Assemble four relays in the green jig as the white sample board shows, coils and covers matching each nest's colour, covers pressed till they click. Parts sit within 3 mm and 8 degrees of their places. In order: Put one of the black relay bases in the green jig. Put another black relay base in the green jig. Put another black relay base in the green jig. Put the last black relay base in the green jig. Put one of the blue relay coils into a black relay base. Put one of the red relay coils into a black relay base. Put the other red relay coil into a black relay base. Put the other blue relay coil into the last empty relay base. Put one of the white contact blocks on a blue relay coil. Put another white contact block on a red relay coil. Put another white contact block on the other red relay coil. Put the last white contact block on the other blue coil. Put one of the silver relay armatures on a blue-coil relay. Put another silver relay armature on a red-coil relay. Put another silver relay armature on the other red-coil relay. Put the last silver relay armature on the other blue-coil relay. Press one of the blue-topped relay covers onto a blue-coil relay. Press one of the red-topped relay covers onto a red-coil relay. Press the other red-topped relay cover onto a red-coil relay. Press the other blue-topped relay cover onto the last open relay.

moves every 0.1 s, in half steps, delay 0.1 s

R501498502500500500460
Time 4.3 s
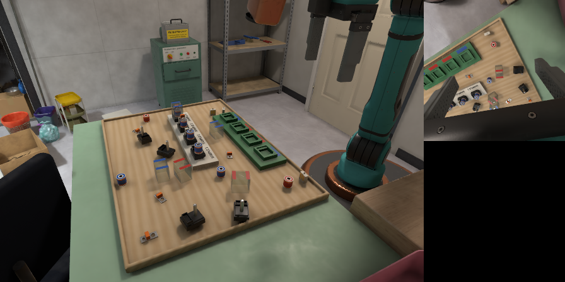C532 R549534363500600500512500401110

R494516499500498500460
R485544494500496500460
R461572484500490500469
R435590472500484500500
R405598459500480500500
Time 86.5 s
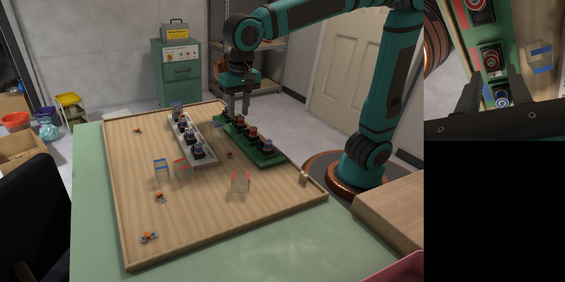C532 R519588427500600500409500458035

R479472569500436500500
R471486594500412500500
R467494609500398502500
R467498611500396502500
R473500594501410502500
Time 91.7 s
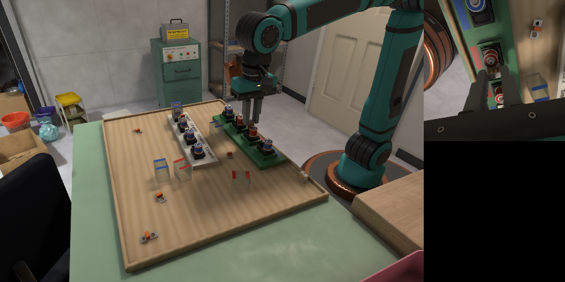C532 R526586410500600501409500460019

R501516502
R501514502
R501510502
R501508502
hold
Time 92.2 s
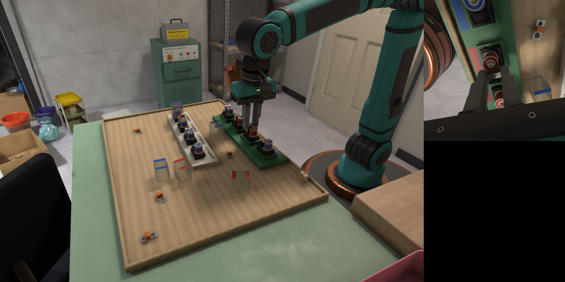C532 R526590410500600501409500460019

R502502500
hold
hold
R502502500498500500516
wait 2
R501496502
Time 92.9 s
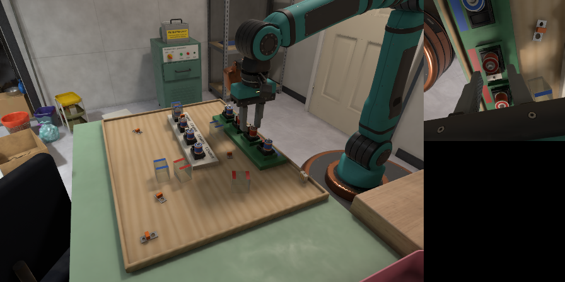C532 R526590410500600500409500460035

hold
hold
R502480500
R504464499500496500500
R512454486500484500500
R522456470500468500500
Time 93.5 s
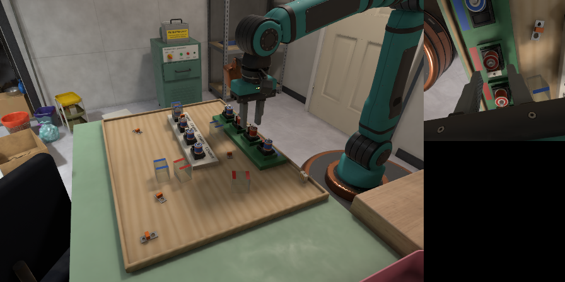C532 R526587410500600500409500458035

R538470445500446500500
R553484424500424502500
R566494407500406502500
R572498398500398500500
R573504392500394500500
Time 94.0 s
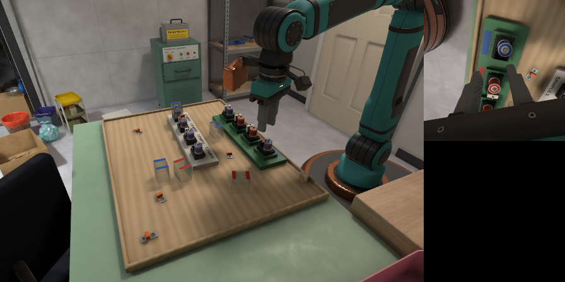C532 R536582395500600501441500419035

R573514392498394500500
R568536399498400500500
R560554412498410500500
R547558433498432500500
R533548457498454500500
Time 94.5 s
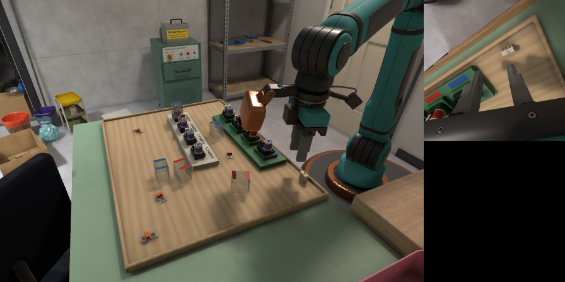C532 R550589373499600501512501401035

R518526478498476500500
R508510492
hold
hold
hold
R501512502
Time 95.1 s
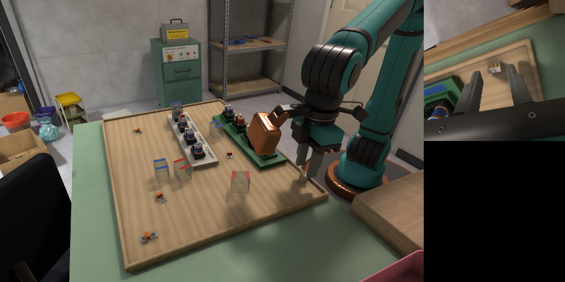C532 R553594368500600500528500404035

R501526502
R501532502
R500526502
R501514502
hold
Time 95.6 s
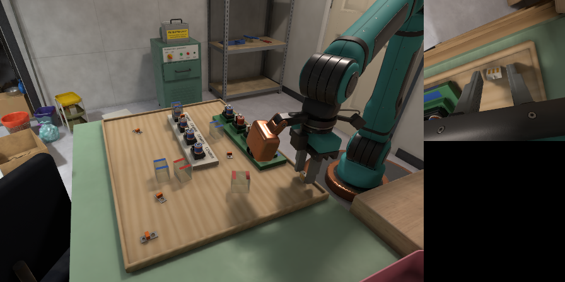C532 R553599368500600500527500404035

hold
hold
R501496502500500500480
hold
hold
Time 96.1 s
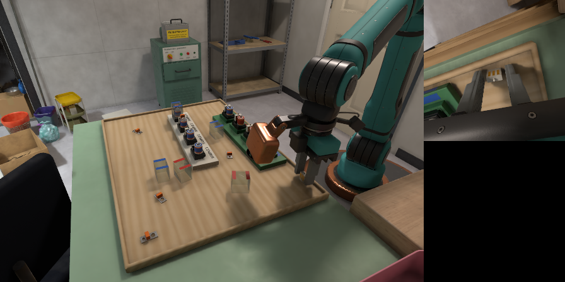C532 R553600368500600500527500404021

hold
hold
R502498500500500500494
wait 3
R499478504500502500500
R496456507500508500500
R489422518500524500500
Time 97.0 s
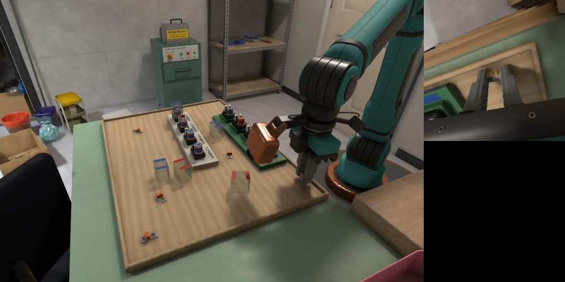C532 R553600368500600500527500404019

R480402530500546500500
R466410547500572500500
R457434558500592500500
R449464566500604500500
R449484568500610500500
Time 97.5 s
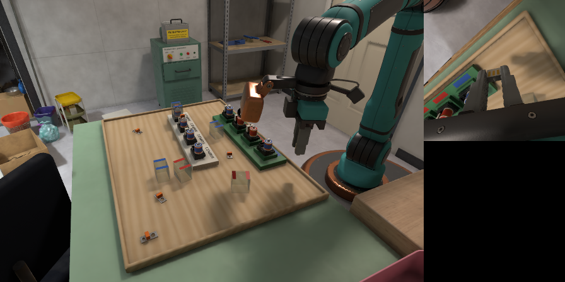C532 R548583375500600500488500401019

R448494570502610500500
R449498568502608500500
R457498560502592500500
R466500545500574500500
R480508530500546500500
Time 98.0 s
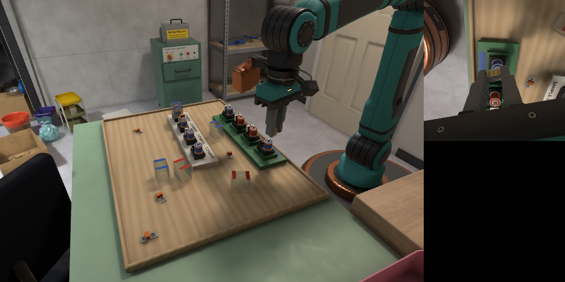C532 R536581390500600500419500441019

R490520516500524500500
R496530507502510500500
R500534502
R501524502
hold
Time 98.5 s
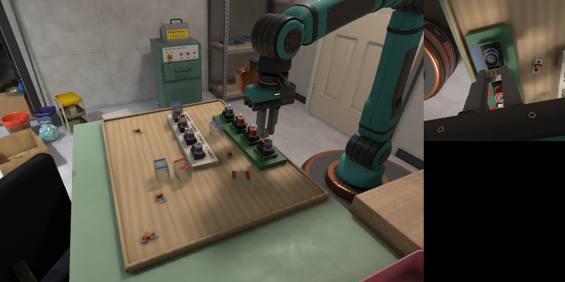C532 R533586393500600500408500460019

hold
hold
hold
R501504502
R501510502
R501514502
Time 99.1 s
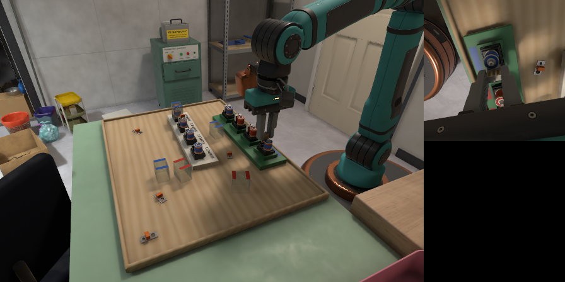C532 R533588393500600501408500460019

R501514502
R501512502
R501510502
hold
hold
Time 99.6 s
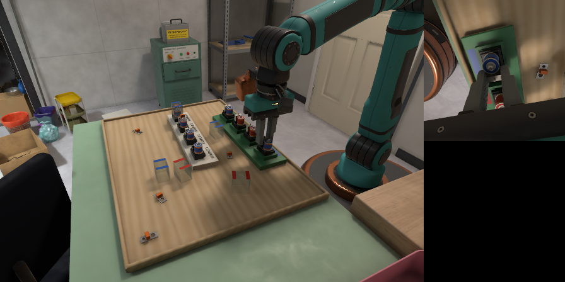C532 R533591394500600501408500460019

R502502500500500500510
R502502500500500500509
hold
hold
hold
R501496502
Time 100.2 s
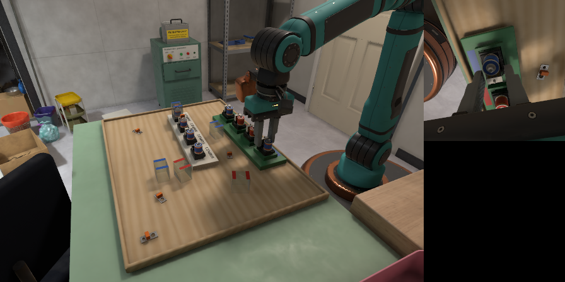C532 R533592393500600501408500460029

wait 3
R501478502
R501458502
R500446500498498500500
R495448495500494500500
R475464475500480500500
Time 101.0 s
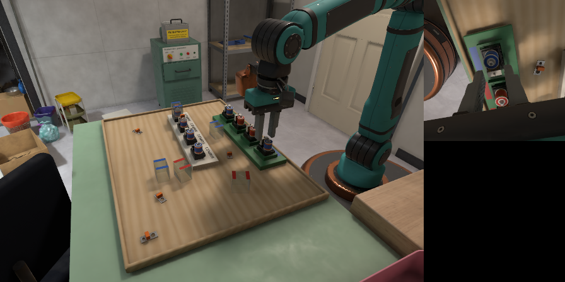C532 R533587393500600500409500459028

R454482452500464500500
R428494425500446500500
R408498406500432500500
R396498393500422500500
R391500387498418500500
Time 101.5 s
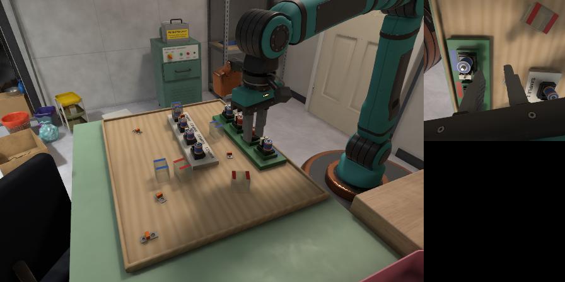C532 R522582382500600501425501434028

R391498387498418500500
R391498387498418501500
R391498387498418501500
R390500387498418501500
R390508387498418501500
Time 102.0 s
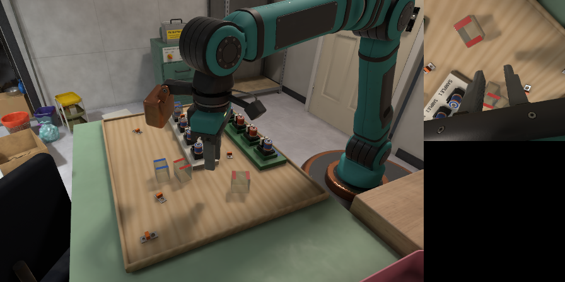C532 R498582356500600501478501403028

R391522389498420501500
R403548398500426500500
R416570414500436500500
R442570441500456500500
R465552465498474501500
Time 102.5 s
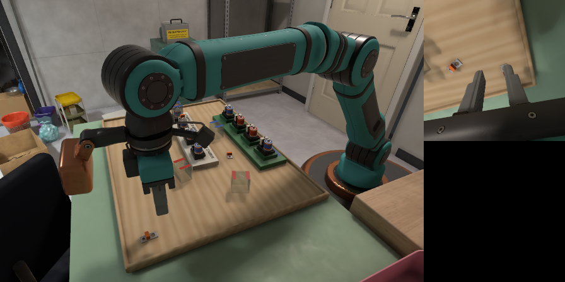C532 R475590333500600501535501406028

R485524486498488501500
hold
hold
hold
R501498502
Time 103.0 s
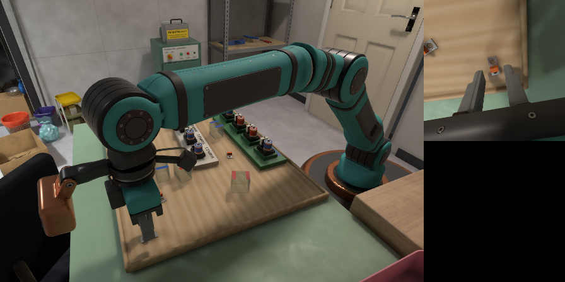C532 R470597328500600500547500412028

R501500502
R501510502
R501518502
R502522500
R502518500
R501510502
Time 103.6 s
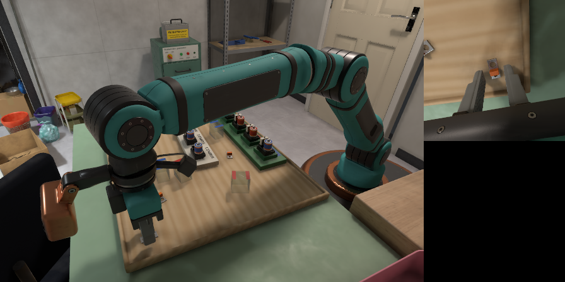C532 R470600328500600500546500411028

hold
R501498502
hold
hold
R501496502500500500480
hold
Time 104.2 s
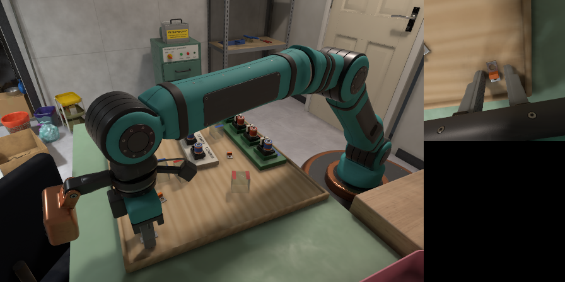C532 R470602328500600500546500411028

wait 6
R503496503
hold
hold
hold
R503478505500502500500
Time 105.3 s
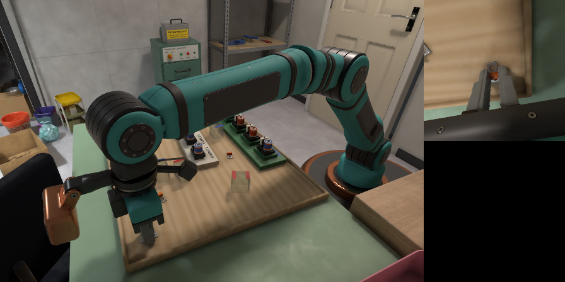C532 R470602328500600500546500411014

R508456510500506500500
R524422526500518500500
R546398546500532500500
R573400571500550502496
R593422590500566500500
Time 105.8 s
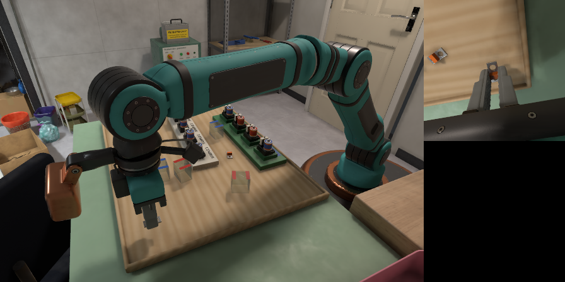C532 R473591332500600500538500407012

R605454603500574500500
R609478609500578500500
R611494609500580500500
R613496610500580500500
R613496612500580500500
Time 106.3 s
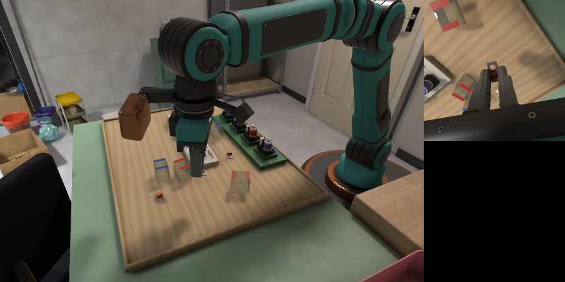C532 R495582353500600500484500401012

R613496612500580498500
R611496611500580498500
R609496611502578499500
R603496603502574499500
R593500592502566500500
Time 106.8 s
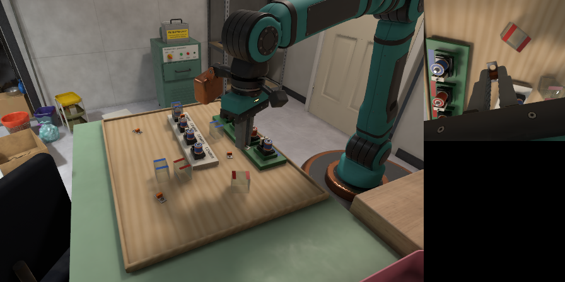C532 R519582377500600499430499429012

R571508571500550500500
R548514549500534498500
R524512526500518498500
hold
hold
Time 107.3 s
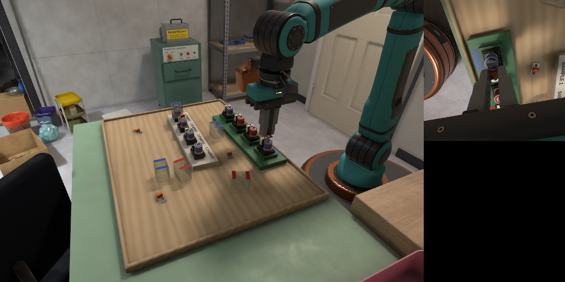C532 R534584391500600500409500459012

hold
hold
R502502500
R501508502
R501512502
R501512502
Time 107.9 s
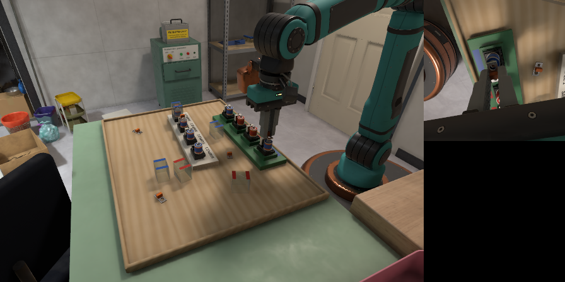C532 R534585392500600500409500459012

R501510502
R501508502
hold
hold
R502500500500500500516
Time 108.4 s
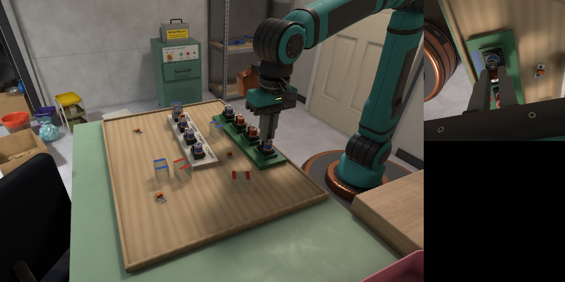C532 R534587392500600500409500459012

hold
hold
R501496502
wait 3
R501478502
R498458500
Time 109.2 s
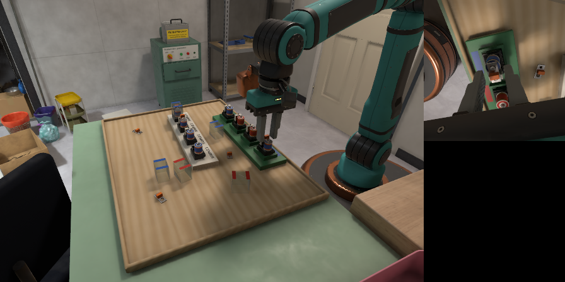C532 R534587392500600500409500459028

R480440489500496502500
R459440476500492500500
R424458457500488500500
R397478440500484500500
R378494427500482500500
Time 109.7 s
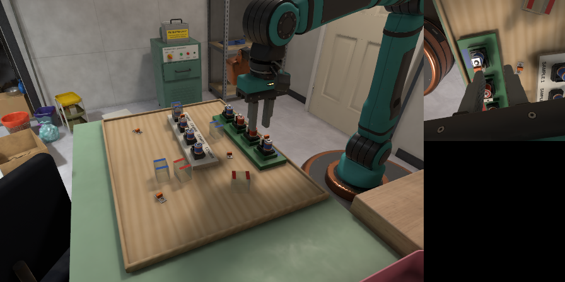C532 R525577386500600500411500455028

R367498420500480500500
R365500420500478500500
R363508420500478502500
R363528420500478502500
R365554422498480501500
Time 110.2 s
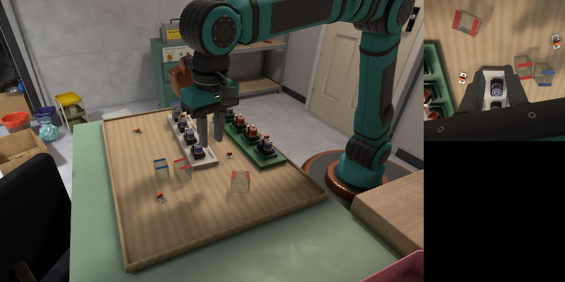C532 R496578369500600501419501441028

R377580429498482500500
R395592440498484501500
R428580458500488502500
R457556475500492502500
R482528489
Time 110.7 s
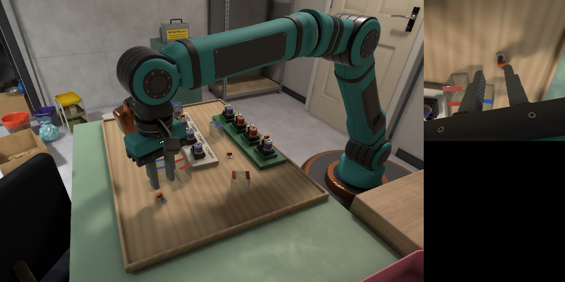C532 R473595355500600501427501432028

hold
hold
hold
R500498502
hold
R501504502
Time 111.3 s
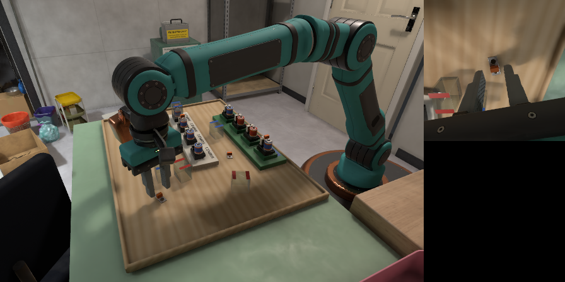C532 R471597354500600500428500431028

R501514502500502500500
R501522502
R501522502
R501514502
hold
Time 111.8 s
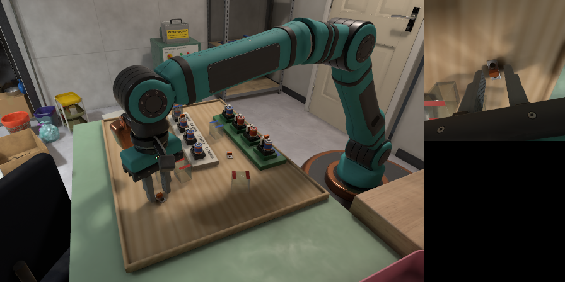C532 R471601354500600500427500432028

hold
hold
R502498500500502500480
hold
hold
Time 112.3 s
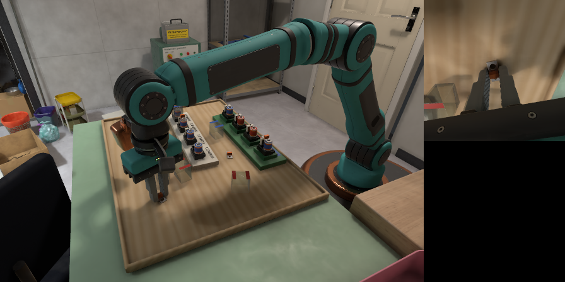C532 R471602354500600501427500432013

R501496502
hold
R501496502500500500496
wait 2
R505478505
R510454511
R530418528498504501500
R552398550498508501500
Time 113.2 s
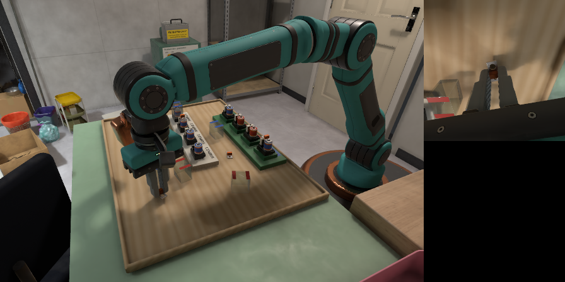C532 R472598355500600501426501432012

R578406577500514500500
R598434596500516500500
R611466609500518498500
R617484613500518500500
R618492615500520500500
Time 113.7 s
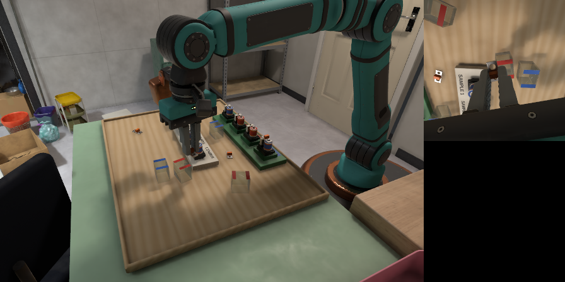C532 R490583373500600500419500441012

R617496613502520500500
R616496615502520499500
R617498613502518499500
R607498602500518498500
R592498588500514500500
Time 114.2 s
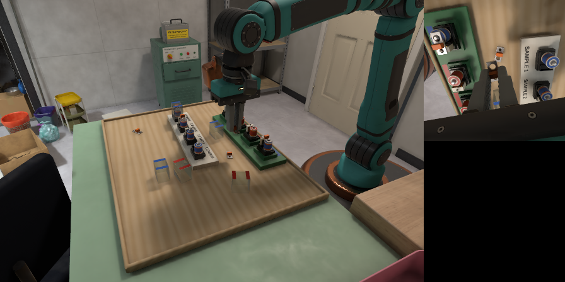C532 R516583398500600500411500454012

R563502563500510500500
R538506538500506500500
R518506519
hold
hold
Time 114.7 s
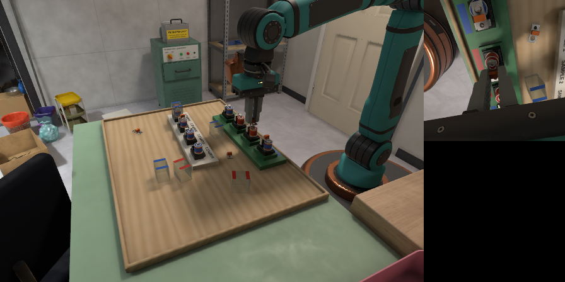C532 R527584408500600500409500459012

hold
R502500500
R502506500
R501510502
R501512502
R501510502
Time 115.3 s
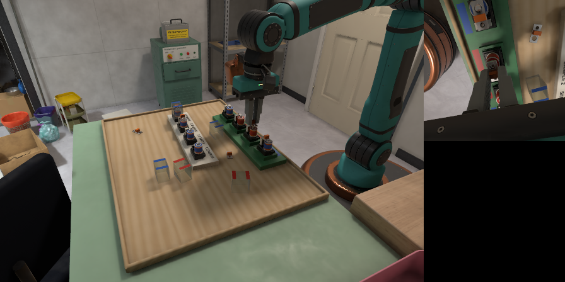C532 R527585408500600500409500459012

R502510500
hold
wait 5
R500500500
hold
hold
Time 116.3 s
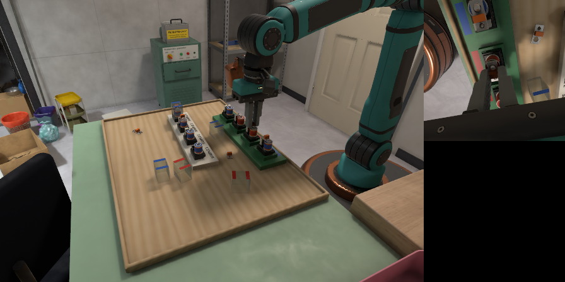C532 R527587408500600500409500459012

hold
R501500502500500500516
hold
hold
hold
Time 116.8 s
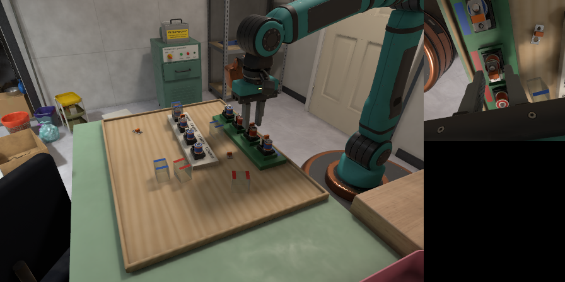C532 R527588408500600500409500459028

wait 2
R502478500
R500462502
R486458505500496500500
R465470510500492500500
R426484515500484500500
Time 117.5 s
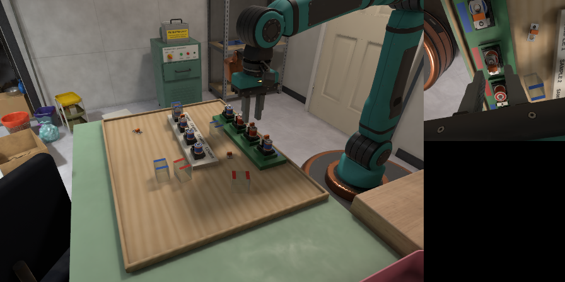C532 R525582409500600500409500458028

R392492521500478500500
R366496527500472500500
R351498530500470500500
R344498532500468502500
R342498532500468502500
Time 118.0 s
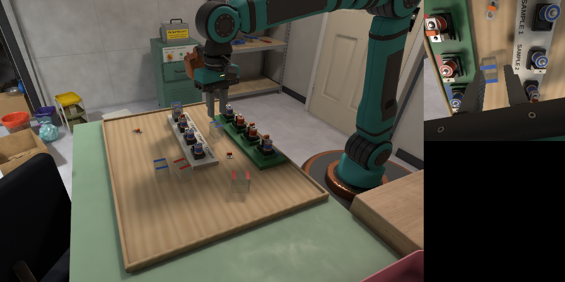C532 R499581413501600500418501442028

R342498534500466502500
R340500531500466502500
R340512531500466502500
R344526532500468502500
R357554529502470500500
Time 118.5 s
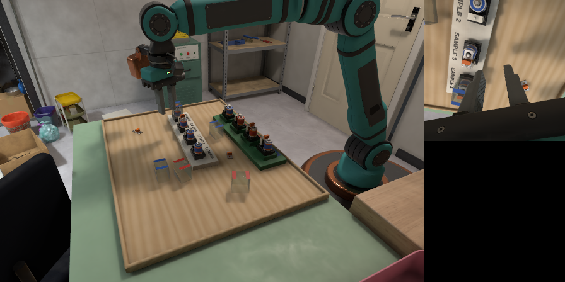C532 R464582420500600500436500423028

R376574526502476500500
R413574518500482502500
R448556512500490502500
R480528507
R494510501500498502500
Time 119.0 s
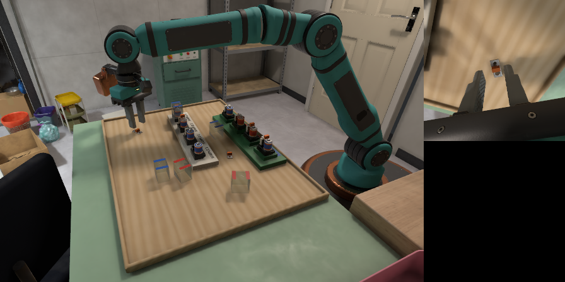C532 R442596424501600500448501414028

R500500500
hold
hold
R502508500
R502520500
R501524502
